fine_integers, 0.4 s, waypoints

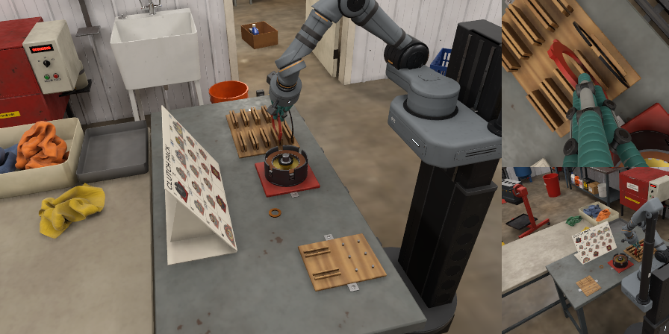R 450 -285 1007, 0 -50 -86, -100 1 0, 13. Base. Camera 771 960 1753, -13 -79 -60, -98 21 -6
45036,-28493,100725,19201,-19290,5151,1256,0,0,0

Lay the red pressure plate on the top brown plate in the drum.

45177,-28031,104968,19309,-19004,5209,46,0,-17,0
